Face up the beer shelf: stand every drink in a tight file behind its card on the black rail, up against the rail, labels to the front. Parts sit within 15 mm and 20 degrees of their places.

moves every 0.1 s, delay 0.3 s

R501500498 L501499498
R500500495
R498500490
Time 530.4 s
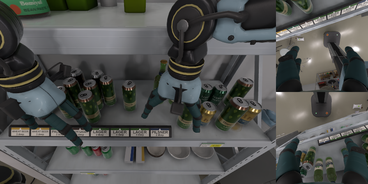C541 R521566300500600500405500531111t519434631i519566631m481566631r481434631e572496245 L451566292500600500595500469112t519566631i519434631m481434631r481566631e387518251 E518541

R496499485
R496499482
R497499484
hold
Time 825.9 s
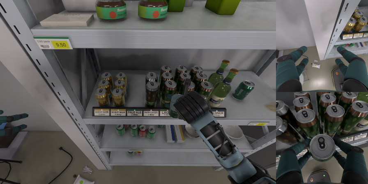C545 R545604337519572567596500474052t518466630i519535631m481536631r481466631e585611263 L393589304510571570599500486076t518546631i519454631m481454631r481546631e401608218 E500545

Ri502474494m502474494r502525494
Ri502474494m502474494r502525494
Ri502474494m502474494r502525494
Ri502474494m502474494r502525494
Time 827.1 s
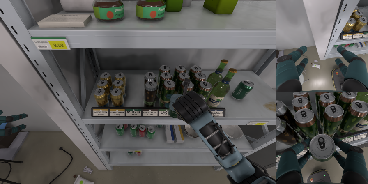C545 R543604337519572567596500474052t518466630i519535631m481536631r481466631e582611264 L392588304510571570599500486076t518546631i519454631m481454631r481546631e400608218 E500545

R471501498500492500500i502474494m502474494r502525494
R461500498500491500500i502474494m502474494r502525494
R451499498500490500500i502474494m502474494r502525494e475499515
R442499500500490501500i502474494m502474494r502525494e469498518
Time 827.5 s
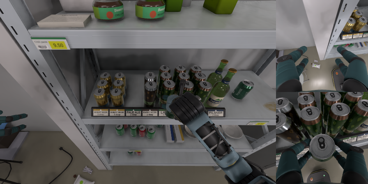C545 R538605336515572568598500478052t518466630i519535631m481536631r481466631e581612264 L392588304510571570599500486076t518546631i519454631m481454631r481546631e399608218 E500545

R438499502501491501500i502474494m502474494r502525494e464496520
R438499508501493501500i502474494m502474494r502525494
R440499515501497500500i502474494m502474494r502525494
R445498525500500501500i502474494m502474494r502525494
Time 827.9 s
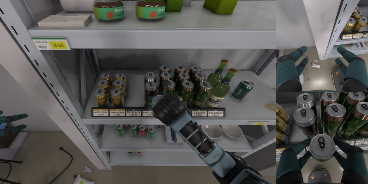C545 R522606337508572569599499489052t518466630i519535631m481536631r481466631e573612269 L392589304510571570599500486076t518546631i519454631m481454631r481546631e400608218 E500545

R452498534500503501500i502474494m502474494r502525494
R463498543500504501500i502474494m502474494r502525494e461476523
R474498548501505501500i502474494m502474494r502525494e469474522
R485497546501504501500i502474494m502474494r502525494e478475520
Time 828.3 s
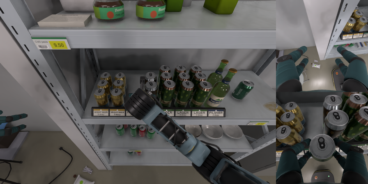C545 R502606343506572569600499492052t518466630i519535631m481536631r481466631e558609276 L392588304510571570599500486076t518546631i519454631m481454631r481546631e400608218 E500545

R494495539i502474494m502474494r502525494
R499490533501502501500i502474494m502474494r502525494
R502485531i502474494m502474494r502525494
R503486531i502474494m502474494r502525494
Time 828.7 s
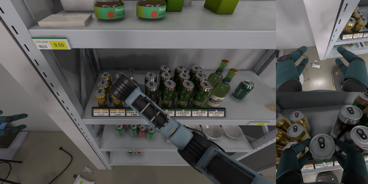C545 R493606359510572569599499486052t518466630i519535631m481536631r481466631e546600283 L392588304510571570599500486076t518546631i519454631m481454631r481546631e400607218 E500545

R504494530501501501500i502474494m502474494r502525494
R504508525i502474494m502474494r502525494
R504522517i502474494m502474494r502525494
R504530508i502474494m502474494r502525494
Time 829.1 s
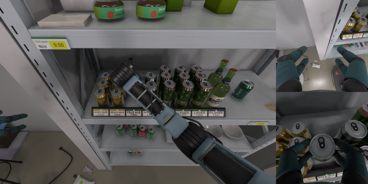C545 R492603369511572569599499485052t518466630i519535631m481536631r481466631e542593288 L392588304510571570599500486076t518546631i519454631m481454631r481546631e400608218 E500545

R503533502i502474494m502474494r502525494
R503528499500500500500i502474494m502474494r502525494
R502521498i502474494m502474494r502525494e502504498
R502512498i502474494m502474494r502525494
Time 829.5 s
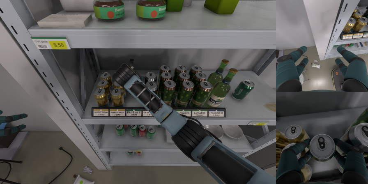C545 R493610376512572569599500484052t518466630i519535631m481536631r481466631e541592288 L392588304510571570599500486076t518546631i519454631m481454631r481546631e400608218 E500545

Ri502474494m502474494r502525494
Ri502474494m502474494r502525494
Ri502474494m502474494r502525494
Ri502474494m502474494r502525494
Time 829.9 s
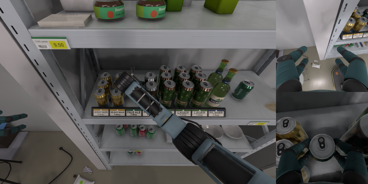C545 R493617377512572569599499484052t518466630i519535631m481536631r481466631e541594287 L392588304510571570599500486076t518546631i519454631m481454631r481546631e400608218 E500545

Ri502474494m502474494r502525494
R501501499t500511499i502482497m502481497r502518497
Rt500503500i500495500m500495500r500505500
R501500499t500499500i500501500m500501500r500499500
Rt500497500i500503500m500503500r500497500
Rt500494500i500505500m500505500r500495500
R502499499t500492500i500507500m500507500r500492500
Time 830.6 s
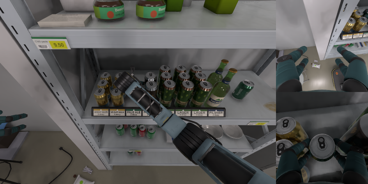C545 R493617377512572569599500484054t519466631i519536631m481536631r481465631e541594288 L392588304510571570599500486076t518546631i519454631m481454631r481546631e400608218 E500545

R502496498t500494500r500494500
R501488496501500500500t500497500i500502500m500502500
R500479495502500500500
R500469493504500500500m500499500
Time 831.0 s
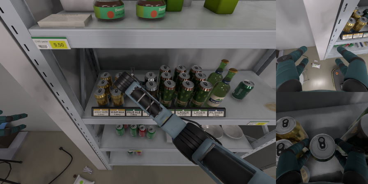C545 R493617377512572569599499484062t519461631i519540631m481540631r481462631e541594287 L392588304510571570599500486076t518546631i519454631m481454631r481546631e400607218 E500545

R500461491505500499500m500499500
R501453487508500499500
R503449483510500498500e506496504
R510453478510500498500r500501500e513501502
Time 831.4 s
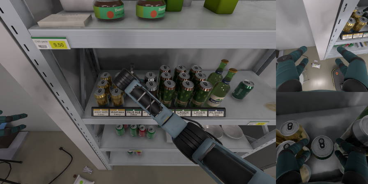C545 R493611376512570570599500484069t519457631i519543631m481544631r481457631e542594288 L392588304510571570599500486076t518546631i519454631m481454631r481546631e400608218 E500545

R521462475508499499500e521506500
R537475473503498499500e531513496
R550486472498496500500e539517492
R560494471494496500500e544518489
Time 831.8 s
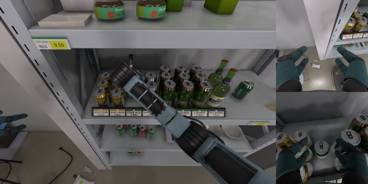C545 R493597372512564576599500484069t519457631i519543631m481543631r481457631e544593288 L392588304510571570599500486076t518546631i519454631m481454631r481546631e400607218 E500545

R565497471492496500500e545517486
R567499471492496500500e546515483
R568499471492495500500e546513480
R568500470493495500500e546512477
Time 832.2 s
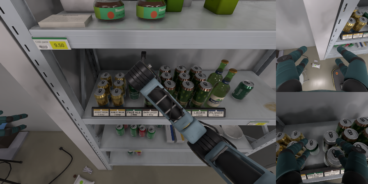C545 R505589363509561578599500488069t519457631i519543631m481543631r481458631e556599286 L392589304510571570599500486076t518546631i519454631m481454631r481546631e400608218 E500545

R568500470495495500500e546511472
R569500470497496499500e546510467
R569500470498496499500e545508462
R568500469498496499500e543506457
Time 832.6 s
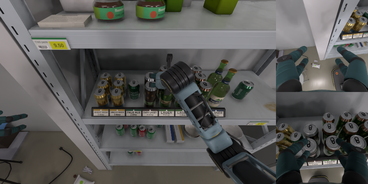C545 R530589353503568573600501495069t519457631i519543631m481543631r481458631e572604279 L392589304510571570599500486076t518546631i519454631m481454631r481546631e400608218 E500545

R568500469499495499500e538505453
R568500469499495499500e532505450
R568500470500495499500e525505450
R568500470500496499500
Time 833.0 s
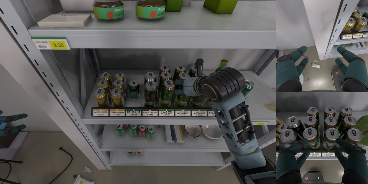C545 R552589343499570571600501501069t519457631i519543631m481543631r481458631e587607267 L392588304510571570599500486076t518546631i519454631m481454631r481546631e399608218 E500545

R567500470500496499500
R565500471499496499500
R560500473499496499500e512496464
R548500478499497500500e512494471
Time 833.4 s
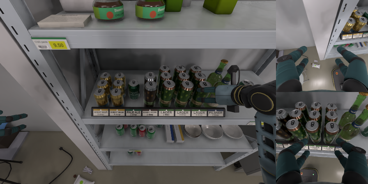C545 R574588333495570571600500507069t519457631i519543631m481543631r481458631e596609250 L392588304510571570599500486076t518546631i519454631m481454631r481546631e399608218 E500545

R535500483500498500500
R521500490
hold
hold
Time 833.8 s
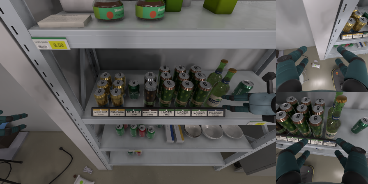C545 R594589324491570570599500512069t519457631i519543631m481543631r481458631e599609238 L392588305510571570599500486076t518546631i519454631m481454631r481546631e399608218 E500545

hold
hold
hold
B500498500
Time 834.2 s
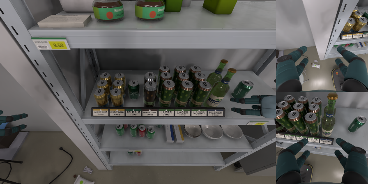C545 R599589322490570570599500513069t519457631i519543631m481543631r481458631e599609236 L392588305510571570599500486076t518546631i519454631m481454631r481546631e399608218 E500545

B500494500
B500487500
R503500499500500500500 B500480500
R505501499 B500474500
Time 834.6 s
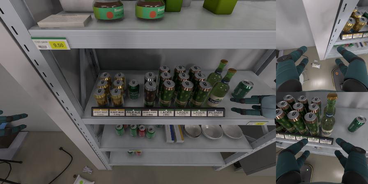C545 R600589322491571570599500513069t519457631i519543631m481543631r481458631e600609236 L392589305510571570599500486076t518546631i519454631m481454631r481546631e399608218 E500545

B500469500
B500463500
B500457500
B499452500
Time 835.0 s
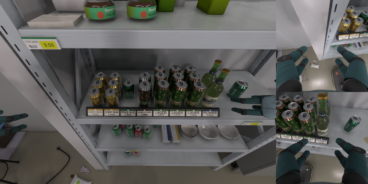C545 R600588322491571570599500513069t519457631i519543631m481543631r481458631e599609235 L392589305510571570599500486076t518546631i519454631m481454631r481546631e398608218 E500545

B499448500
B500444500
B500441500
B500438500
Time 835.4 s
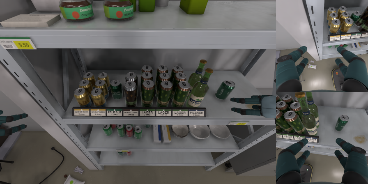C545 R600588322491571570599500513069t519457631i519543631m481543631r481458631e598609235 L392589305510571570599500486076t518546631i519454631m481454631r481546631e397608218 E500545

B500436500
B500434500
B499433500
B499432500
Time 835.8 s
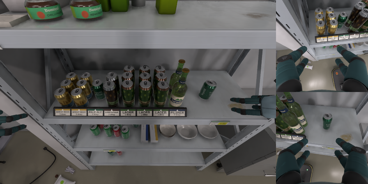C545 R600589322491571570599500513069t519457631i519543631m481543631r481458631e596609235 L392588305510571570599500486076t518546631i519454631m481454631r481546631e396608218 E500545

B500433500
B500434500
B500436500
B500438500
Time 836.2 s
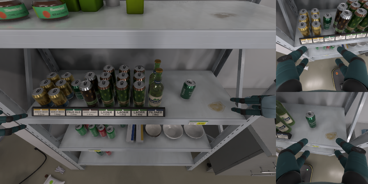C545 R600589322491571570599500513069t519457631i519543631m481543631r481458631e596609236 L392588305510571570599500486076t518546631i519454631m481454631r481546631e396608218 E500545

B499440500
B499444500
B500448500
B500452499
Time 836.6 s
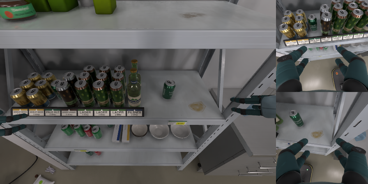C545 R599589322491571570599500513069t519457631i519543631m481543631r481458631e596609235 L392588305510571570599500486076t518546631i519454631m481454631r481546631e396608218 E500545

B500457500
B500463500
B500468500
B500474500
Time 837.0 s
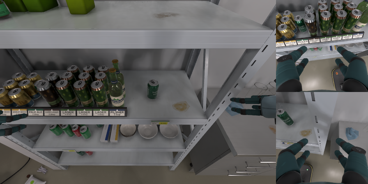C545 R599589322491571570599500513069t519457631i519543631m481543631r481458631e596609236 L392588305510571570599500486076t518546631i519454631m481454631r481546631e396608218 E500545

B500481500
B500487500
B500493500
hold
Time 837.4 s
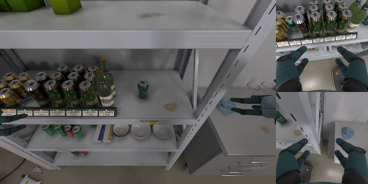C545 R599589322491571570599500513069t519457631i519543631m481543631r481458631e598609236 L392588305510571570599500486076t518546631i519454631m481454631r481546631e397608218 E500545

hold
hold
hold
hold
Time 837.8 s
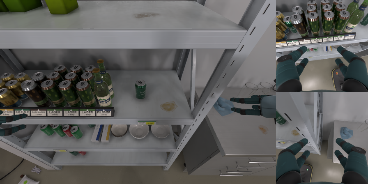C545 R599589322491571570599500513069t519457631i519543631m481543631r481458631e599609236 L392588305510571570599500486076t518546631i519454631m481454631r481546631e399608218 E500545

L503499500
L508499505500503500500
L516500513500506500500
L528500524500509500500
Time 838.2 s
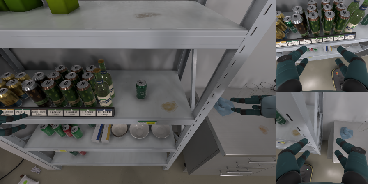C545 R600589322491571570599500513069t519457631i519543631m481543631r481458631e600609236 L392588305510571570599500486076t518546631i519454631m481454631r481546631e399608218 E500545

L539500532500510500500
L548500537501510500500
L554500538501508500500
L558499538
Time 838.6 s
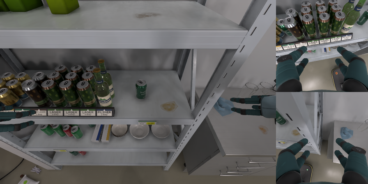C545 R600589322491571570599500513069t519457631i519543631m481543631r481458631e600609236 L398589310515571569598500479076t518546631i519454631m481454631r481546631e397606221 E500545

L560499537
L561499534501498499500
L562499531501494499500
L563500528501491499500e501483563
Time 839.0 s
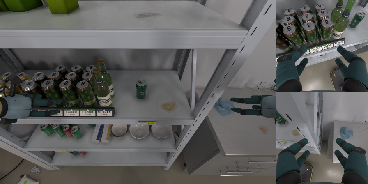C545 R600589322491571570599500513069t519457631i519543631m481543631r481458631e600609235 L417589323520571567596501471076t518546631i519454631m481454631r481546631e390601230 E500545

L564500527501489499500e521496571
L566499526501488499500
L568498525501488499500
L569497524501488500500
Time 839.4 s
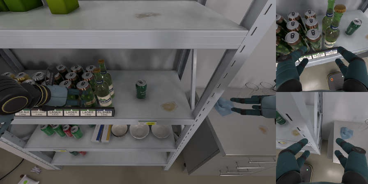C545 R600589322491571570599500513069t519457631i519543631m481543631r481458631e600609235 L437589335515572568598500479076t518546631i519454631m481454631r481546631e385593248 E500545

L569497523501489500500
L569497522502490500500
L568498523503490500500e565492541
L567498524505490500500e563489533
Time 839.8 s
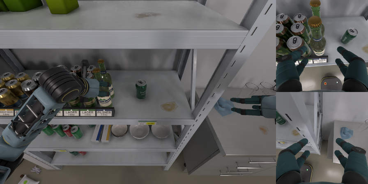C545 R600589322491571570599500513069t519457631i519543631m481543631r481458631e599609235 L459589344505572570600500493076t518546631i519454631m481454631r481546631e400595272 E500545

L566499525507490500500e562486527
L565499524508489500500e562484521
L562499524509488500500
L555499520508486501500
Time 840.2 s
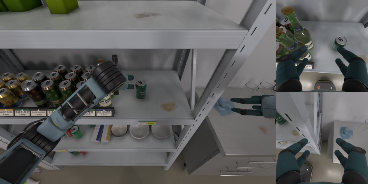C545 R599589322491571570599500513069t519457631i519543631m481543631r481458631e599609235 L481589352495570572600501506076t518546631i519454631m481454631r481546631e422593288 E500545

L546499515507485501500
L533499509505486501500
L521499505504489500500
L510499501
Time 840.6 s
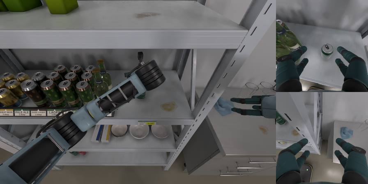C545 R599589322491571570599500513069t519457631i519543631m481543631r481458631e599609235 L501589361483563575598501521076t518546631i519454631m481454631r481546631e443588294 E500545

L503499499502497499500
hold
L499499499
hold
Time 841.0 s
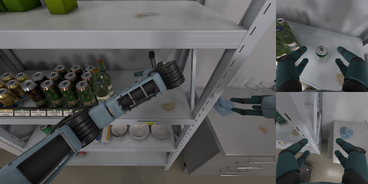C545 R599589322491571570599500513069t519457631i519543631m481543631r481458631e598609235 L508589363473561575594501533076t518546631i519454631m481454631r481546631e456583294 E500545

hold
Le503502498
Le509510492
Le516516486
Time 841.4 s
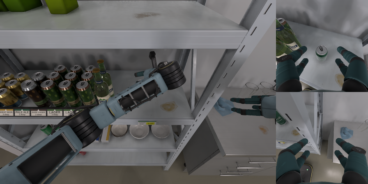C545 R599589322491571570599500513069t519457631i519543631m481543631r481458631e599609235 L509589363473560575594500534076t518546631i519454631m481454631r481546631e457583294 E500545

Le520519482
Le518516483
hold
hold
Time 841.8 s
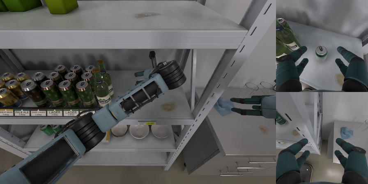C545 R599589322491571570599500513069t519457631i519543631m481543631r481458631e599609235 L509589363474560575594500533076t518546631i519454631m481454631r481546631e459586292 E500545

hold
hold
hold
hold
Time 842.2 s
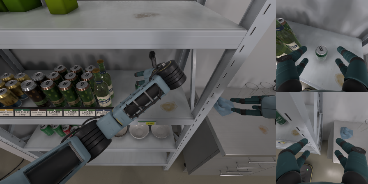C545 R599589322491571570599500513069t519457631i519543631m481543631r481458631e599609235 L509589363473560575594500533076t518546631i519454631m481454631r481546631e463590288 E500545

L496506504498500500500
L494513511497500499500
L491523518495500498500
L490531522494500498500
L489537523494500498500
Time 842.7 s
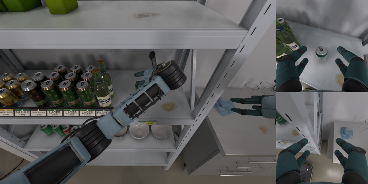C545 R599589322491571570599500513069t519457631i519543631m481543631r481458631e599609235 L509589363473560575594500534076t518546631i519454631m481454631r481546631e464590287 E500545

L489540522494500497500
L491542518495501497500
L492541515496501498500
L494536510
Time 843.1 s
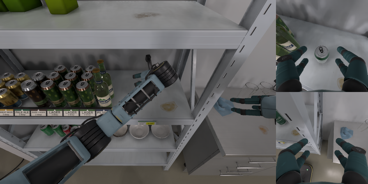C545 R599589322491571570599500513069t519457631i519543631m481543631r481458631e599609235 L506599371474566571594501534076t518546631i519454631m481454631r481546631e463590288 E500545

L496527506498500499500
L497517502499500499500
hold
hold
